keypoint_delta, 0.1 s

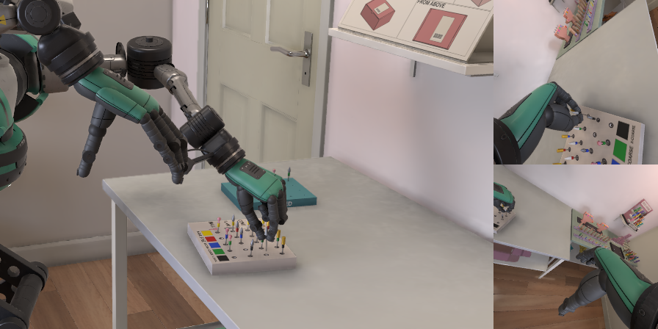R -134 320 996, 0 100 0, 100 0 7, 96, tips 15 -12 123, 21 106 124, 4 106 125, -13 107 122, -28 104 102. L 58 551 1366, 19 98 12, -87 11 48, 0, tips 15 -38 125, 16 -56 126, 6 -43 73, -10 -40 65, -21 -39 58. Camera 614, 1 30 96, 100 -4 0

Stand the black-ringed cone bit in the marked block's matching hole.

R500500500 L504502498494500504494501504t500499499i500501499m500500500r500500500l500500500
